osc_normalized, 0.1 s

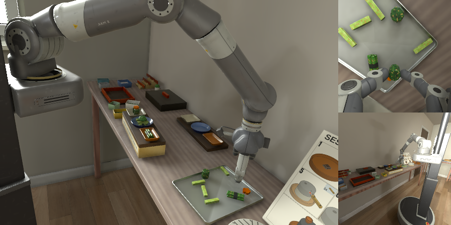R 505 -489 65, 0 -1 -100, 92 40 0, 20, tips 0 -23 176, 30 117 164, 0 21 178, -30 117 163. Base. Camera -198 -781 580, 67 62 -40, 70 -70 9

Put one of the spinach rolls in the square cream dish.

[-0.003, -0.001, 0.006, 0.000, 0.000, 0.000, 0.93, 0.000, 0.000, 0.000, 0.000, 0.000, 0.000, 0.000, 0.000, 0.000, 0.000, -0.008, 0.006, 0.000, 0.000, 0.000]
